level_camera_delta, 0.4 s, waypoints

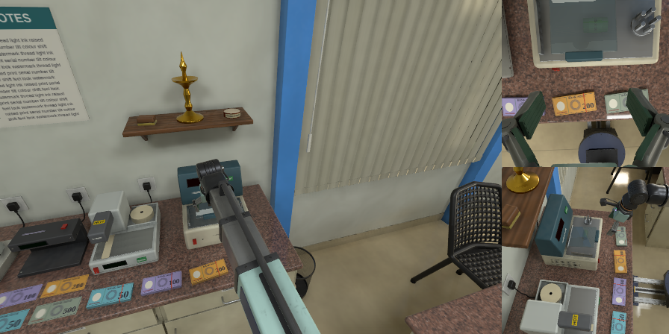R -151 617 718, -10 93 35, 97 0 26, 96. Camera 879, 0 52 86, 100 0 0

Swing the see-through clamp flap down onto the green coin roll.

R501490494498500499500
